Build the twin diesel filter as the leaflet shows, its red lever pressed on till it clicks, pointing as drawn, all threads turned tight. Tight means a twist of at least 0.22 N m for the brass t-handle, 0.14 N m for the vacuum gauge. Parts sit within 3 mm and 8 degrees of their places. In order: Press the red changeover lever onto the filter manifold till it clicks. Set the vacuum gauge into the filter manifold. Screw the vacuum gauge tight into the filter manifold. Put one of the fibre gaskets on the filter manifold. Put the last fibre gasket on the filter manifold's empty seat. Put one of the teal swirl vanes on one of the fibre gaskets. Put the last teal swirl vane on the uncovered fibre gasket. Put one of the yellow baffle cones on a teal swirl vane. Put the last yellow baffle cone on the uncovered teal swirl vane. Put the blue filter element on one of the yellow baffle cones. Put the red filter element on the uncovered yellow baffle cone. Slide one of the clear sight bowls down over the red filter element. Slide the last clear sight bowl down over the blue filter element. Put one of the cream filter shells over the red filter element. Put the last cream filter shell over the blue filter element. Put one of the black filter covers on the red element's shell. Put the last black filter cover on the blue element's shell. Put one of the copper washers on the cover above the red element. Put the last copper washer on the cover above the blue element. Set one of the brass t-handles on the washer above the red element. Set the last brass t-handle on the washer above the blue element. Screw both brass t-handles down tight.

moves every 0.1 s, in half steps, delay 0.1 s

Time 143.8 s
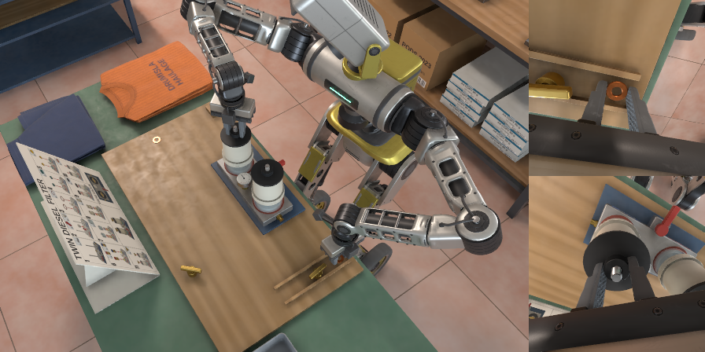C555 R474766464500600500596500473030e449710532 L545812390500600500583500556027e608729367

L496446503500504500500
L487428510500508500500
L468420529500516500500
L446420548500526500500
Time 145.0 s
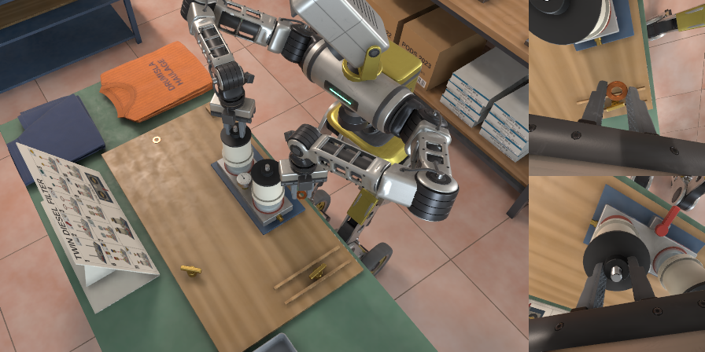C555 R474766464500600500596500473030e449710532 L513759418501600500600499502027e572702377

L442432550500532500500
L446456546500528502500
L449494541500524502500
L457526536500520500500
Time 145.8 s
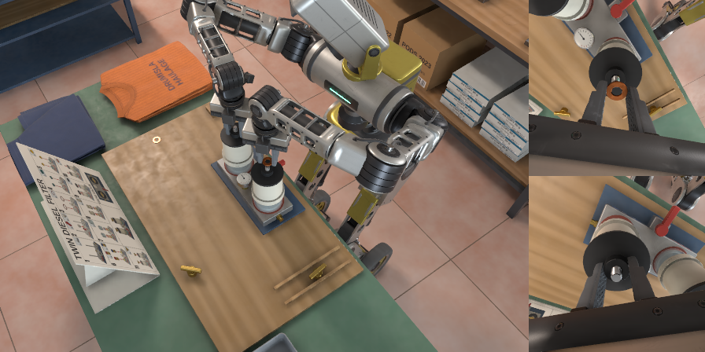C555 R474766464500600500596500473030e449710532 L496756431500600500596500473027e553701387

hold
hold
R500502500500502500513
hold
hold
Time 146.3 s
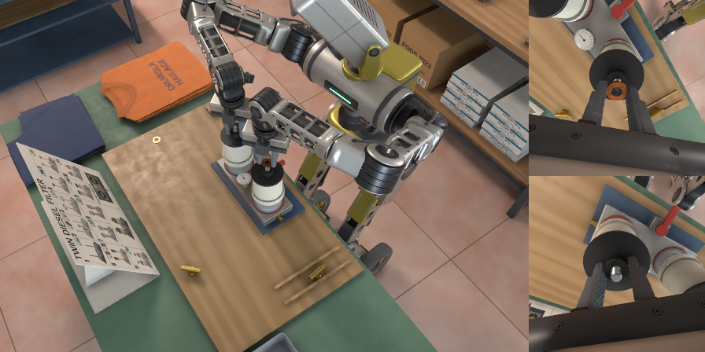C555 R474766464500600500596500472042e449710532 L496756431500600500596500473027e553701387

hold
R500492500 L500504500
R500478500 L500508498
R494458503 L500510498500500498500
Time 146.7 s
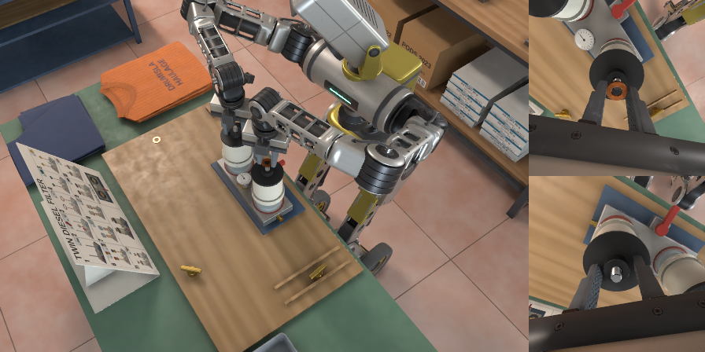C555 R474764464500600500596500472043e449710532 L496757431500600500596500473027e553702387

R483442506 L500510500
R464446517 L500510502
R445464526e507504537 L500512500
R434496531e504518544 L500514500e502500500
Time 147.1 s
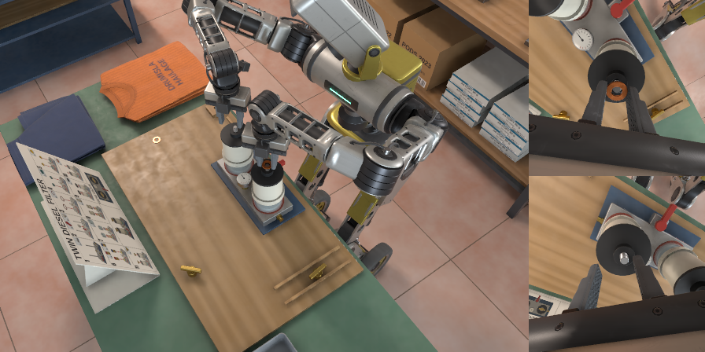C555 R467754467500600500596500472043e451708537 L496760431501600500596499473027e553703387

R428530534e500534544 L500516500
R420558537e498544545 L500514500
R413574540e500550544 L500514500
R409578543500500500497e504546542 L500512500
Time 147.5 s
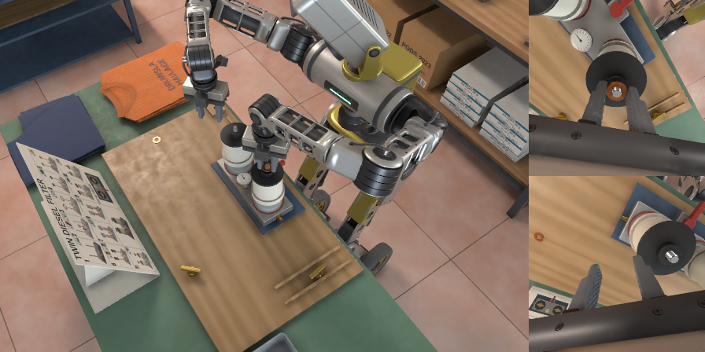C555 R452762474500600500596500472043e451717547 L496762431501600500596499473027e553703387

R407578545e505542534
R405578545e506534529
R405578545
R405576543
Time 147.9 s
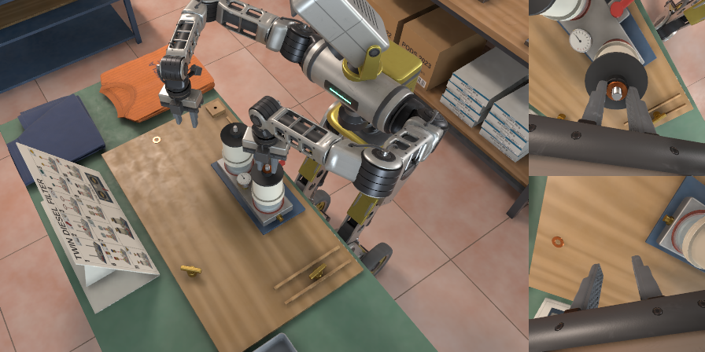C555 R432779484501600500596499472040e452725553 L496763431500600500596500473027e553704387

R405578543
R409574541
R418568537
R437558527
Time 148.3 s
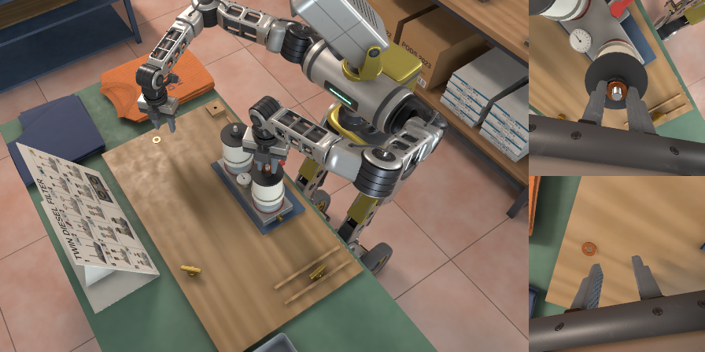C555 R412795493501600500596499472040e450730552 L496763431500600500596500473027e553704387

R462542515
R482524504
R494510499
hold
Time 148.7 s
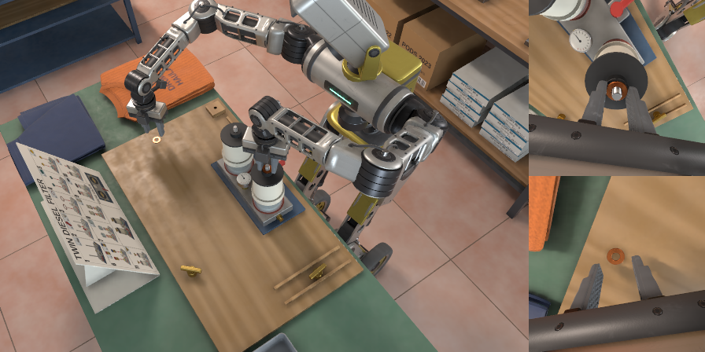C555 R405803496501600500596499472040e449732550 L496763431500600500596500473027e553704387

hold
R500500500
hold
L500502500500500500512
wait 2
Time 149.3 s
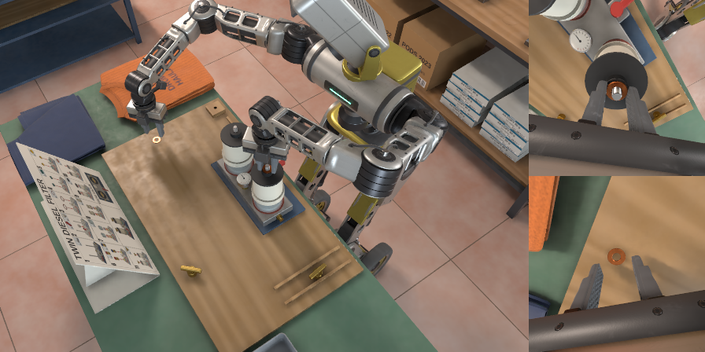C555 R405804496500600500596500472040e450732550 L496763431500600500596500473039e553704387

hold
R500506500 L500492500
R498516498 L502478498500502500500
R498528498500498502500e497502492 L507462489500504500500
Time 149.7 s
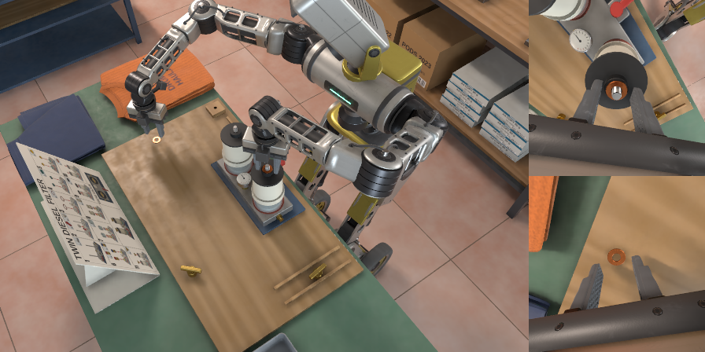C555 R404806496500600500596500472040e449732550 L497760431500600500596500472039e553703387

R500538498e497500490 L513450476500508500500
R500534500e495508491 L523458461500512500500
R500524500e497508494 L533482447500514500500
R500512500500500500482 L540518436500518500500
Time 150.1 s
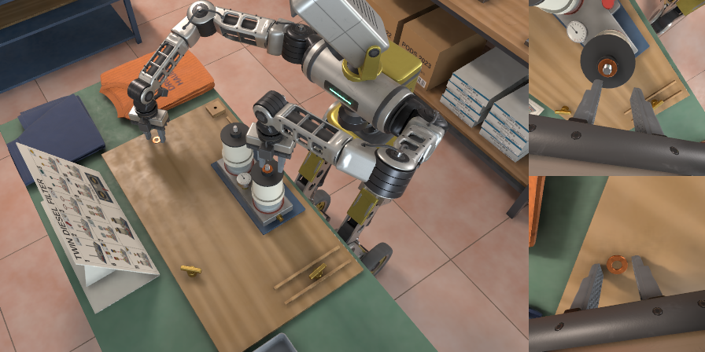C555 R404812496500600500596500473040e449733548 L501754423500600500594500465039e561701383

R500504500 L541552430500520498500
R500504500 L542574426500522498494
L546580421500524500500e568550454
R500504500500500500494 L549580419500524500496e573548462
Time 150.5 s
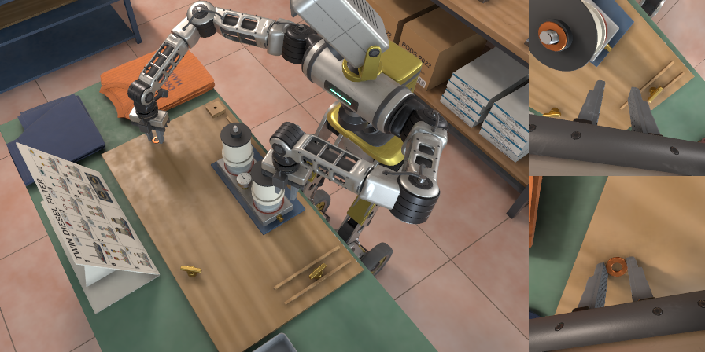C555 R404812496500600500596500473027e449733548 L511767407500600500586500450033e574711372

L551580416500524500500e576550467
R500496500 L549582417500524500500e575554474
R500482500 L549580417500524498500e568546483
R509460495 L548576421500524498500
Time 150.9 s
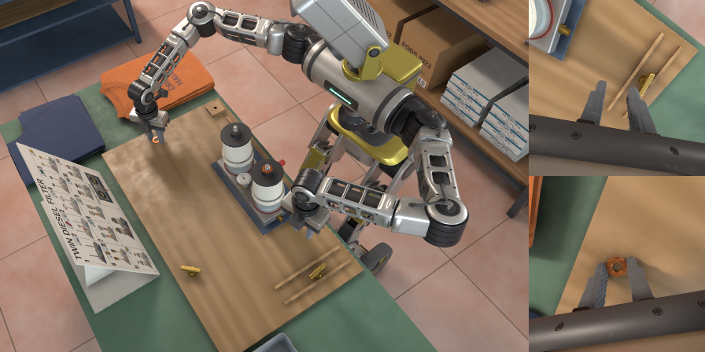C555 R404811496500600500596500473027e449733548 L522785389501600501576500435028e590722367

R528440486 L543570430500520500500
R551428477 L533560447498516500500
R574420466 L518546471498510500500
R589418460 L507528489
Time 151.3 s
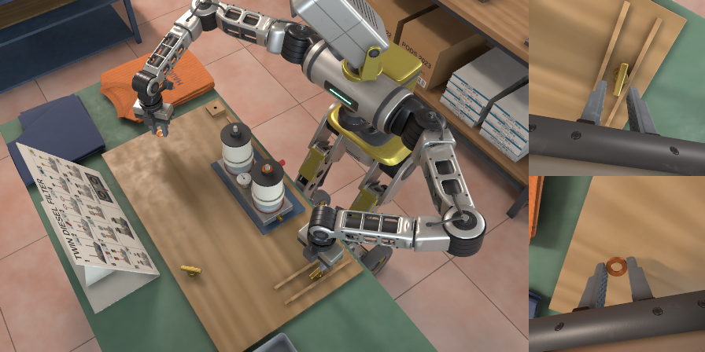C555 R415796491499600500596501473027e451730553 L529798378500600501567500426028e599729366

R591416457e505474503 L503512495
R591414457e501468494
R591412457e498468484
R593414457e497464480
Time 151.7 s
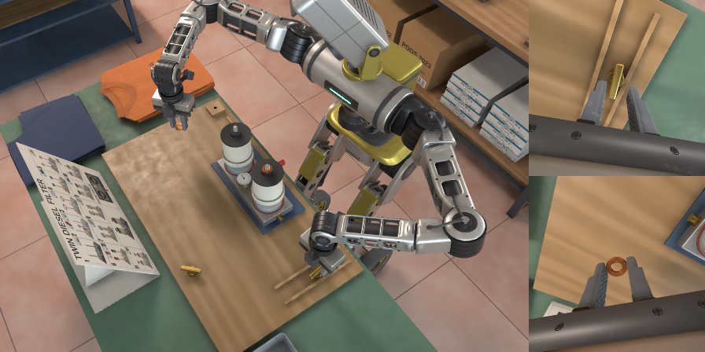C555 R434777482499600500596501473027e452724552 L530800378500600500567500426028e599730366

R593414457
R591412457
R589410458
R583420460
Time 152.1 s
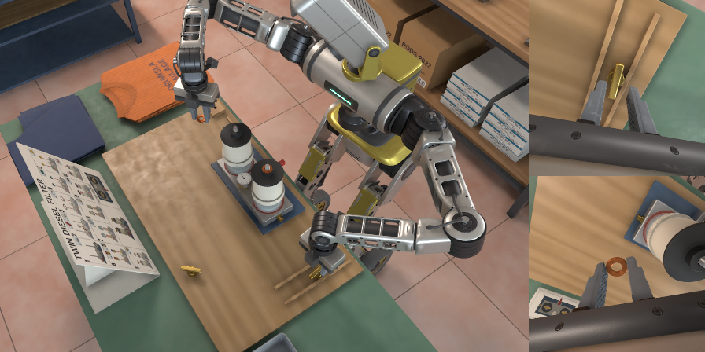C555 R454758473499600500596501473027e451714545 L530800378501600500567500426028e599730366

R578438465
R570470468e504460459
R564506469
R551528475
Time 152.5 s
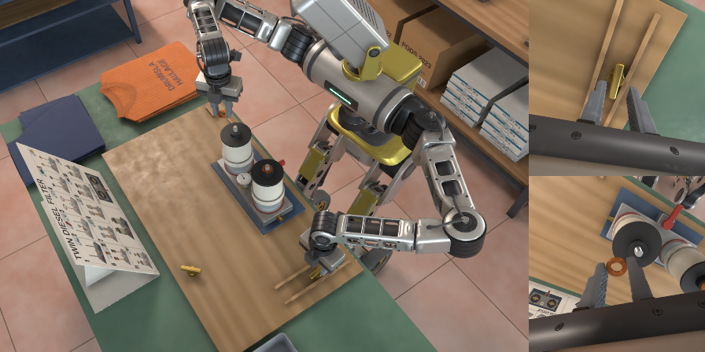C555 R471752466499600500596501473027e451706536 L530800378500600500567500426028e599729366

R532536485
R515526492
R506512497
hold
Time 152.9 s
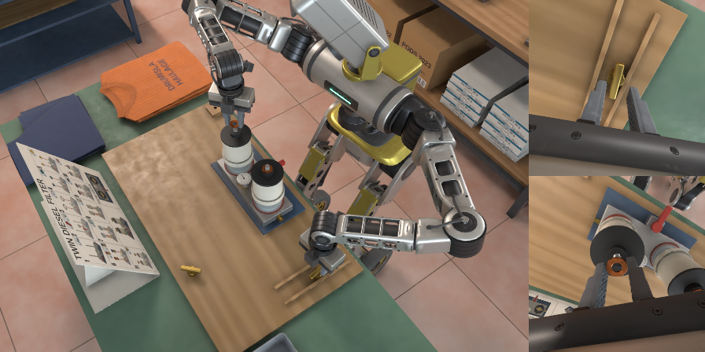C555 R474757464499600500596501473027e451706532 L530800378500600500567500426028e599730366

R500500500
hold
R500502500 L500506500
R500506500 L498514502500498500500
R498510500 L498524502
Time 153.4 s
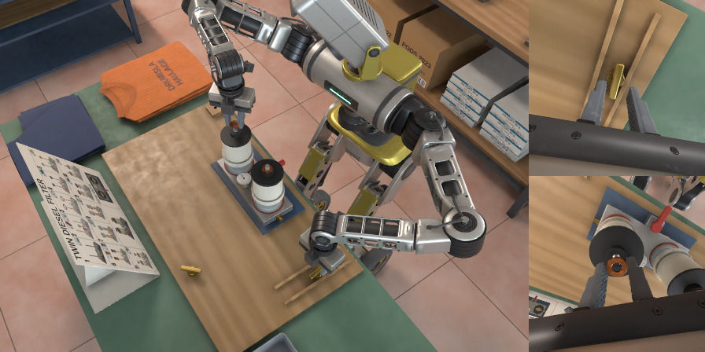C555 R474757464500600500596500473027e451707532 L530801378500600500568500426028e599730366

R498510500 L500532502
R500510500 L500530500
R500510500 L500520500
R500512500 L500510500500500500472
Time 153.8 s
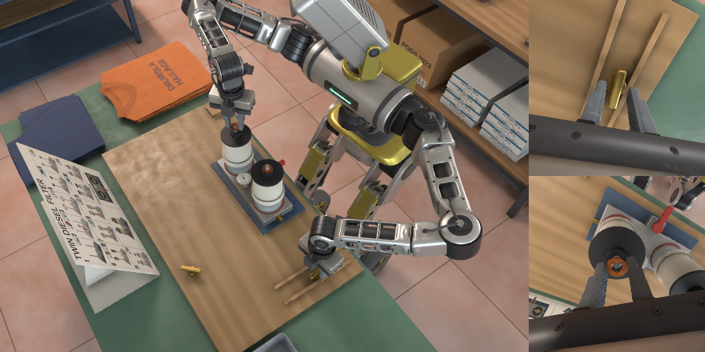C555 R474759464500600500596500473027e450708532 L529806378501600500568500427028e598732366

R500516500
R500516500 L500502500
R500514500
R500510500
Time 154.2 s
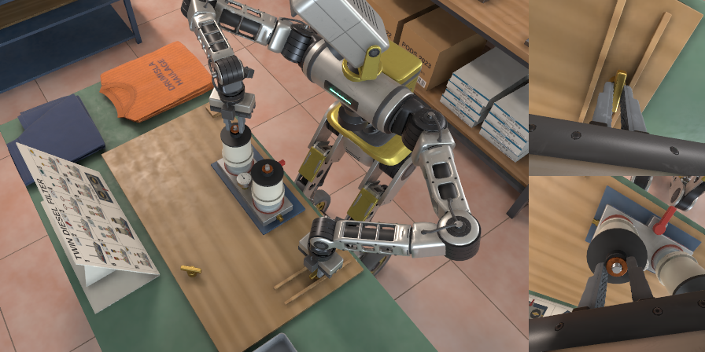C555 R474762464500600500596500473027e450709532 L530807378501600500568500427011e597733366

R500506500
L500494500
L500480500
L500454498
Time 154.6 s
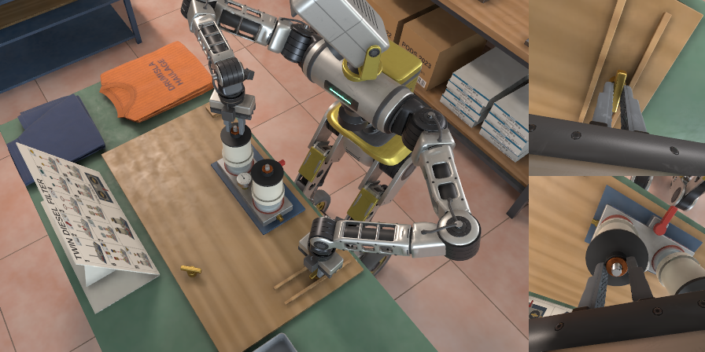C555 R474763464500600500596500473027e450709532 L530806378501600500568500427011e598732366

L500428498500498500500
L491416511500494500500e501460504
L479418535500490500500
L464420559500484500500
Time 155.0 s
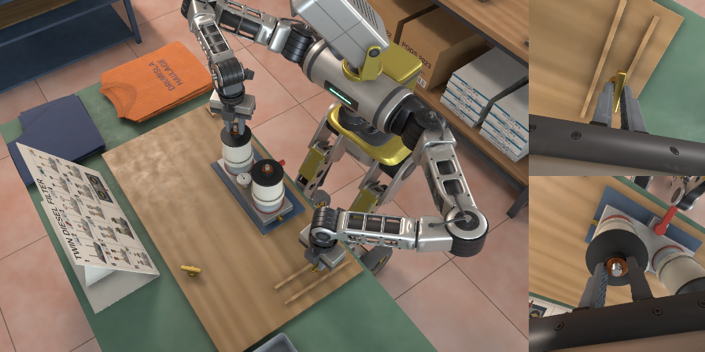C555 R474763464500600500596500473027e450710532 L528791380500600500570500429011e597725366

L454418575500480500500
L450414579500478500500
L450412579500478500500
L452410579502478500500
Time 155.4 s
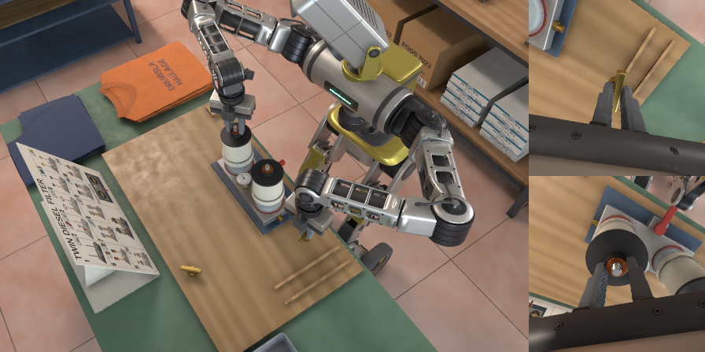C555 R474763464500600500596500473027e450710532 L517771398500600500581500442011e583715369

L452410579502476500500e432440536
L452410579500476500500e434434545
L454410577500478500500
L457422572500480502500
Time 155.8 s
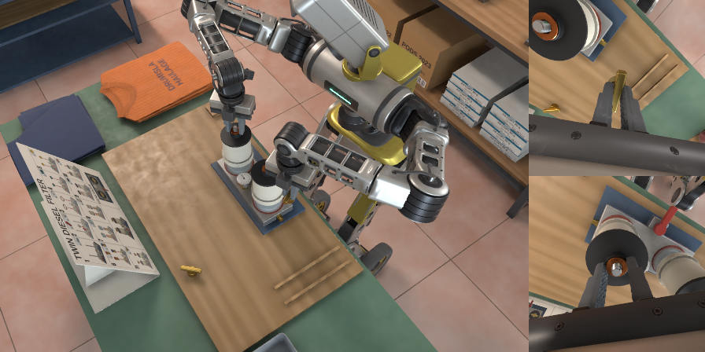C555 R474763464500600500596500473027e450709532 L507751414501600500590499457011e569702378

L459444566500482502500
L462478560500484500500
L465514555500484500500
L473536542500488500500e467500523
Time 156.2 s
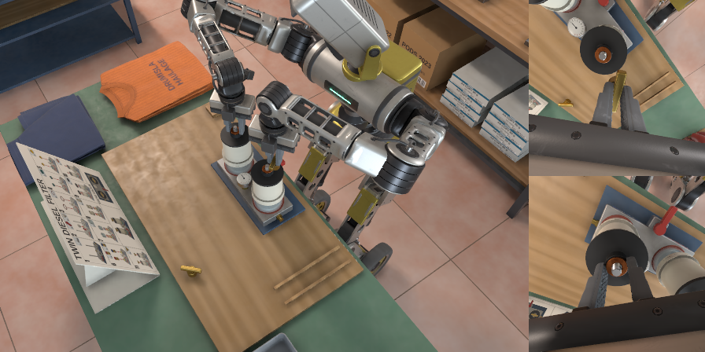C555 R474763464500600500596500473027e450709532 L499745426501600500595499467011e557697387

L485538524502492502500
L493526511
L498512502
L500504500
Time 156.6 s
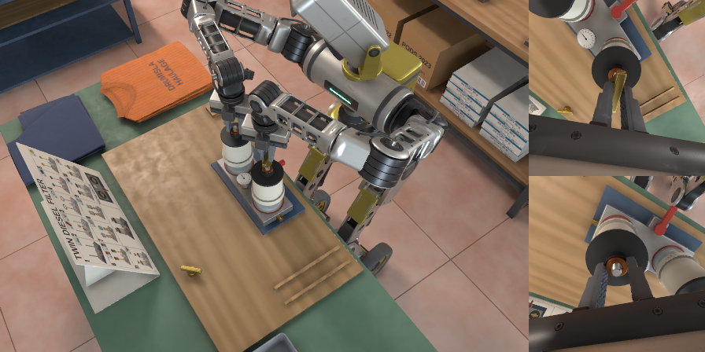C555 R474763464500600500596500473027e450709532 L496751431500600501596500472011e555698389

L500500500
hold
R500502500500500498511
hold
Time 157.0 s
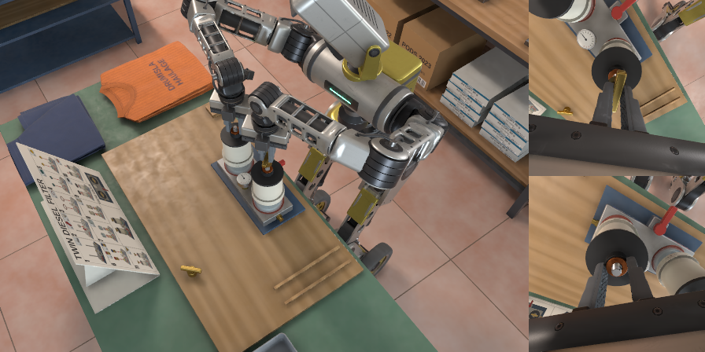C555 R474763464500600500596500473027e449709532 L496752431500600501596500472011e555698388

hold
hold
R500490500
R500474498
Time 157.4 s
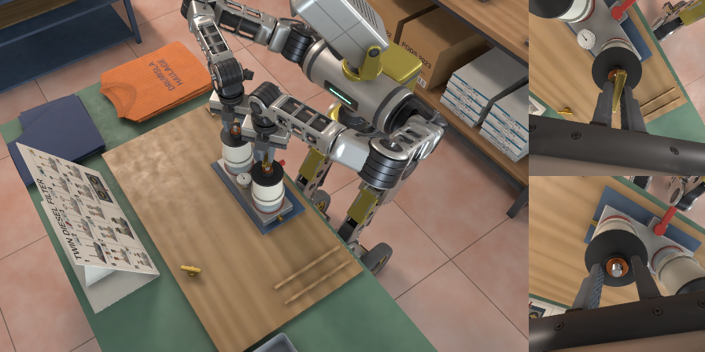C555 R474763464501600500596499473038e450709533 L496752431500600501596500472011e555698389

R494458487496500503500
R487450467492500503500e510474483
R481464446490498503500e506476471 L500502500502500500500
R476496431488498504500 L502504498510500499500
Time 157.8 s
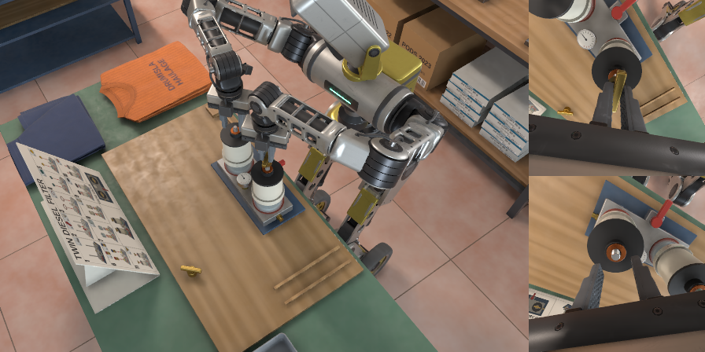C555 R471754458499600495596500473038e451705529 L496752431500600501596500472011e555698388

R470528415484498504500 L502506498512500498500
R464552402480498505500 L500508498
R461562394479496507511 L500510500
R459564391477496507500e494530438 L500512500
